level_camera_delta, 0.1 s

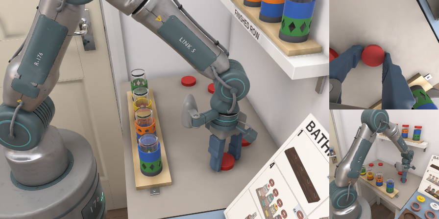R 104 625 596, -8 99 -6, -81 -10 -58, 54. Camera 639, -3 59 80, 100 5 0

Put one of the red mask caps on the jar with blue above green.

R500494500500500500489
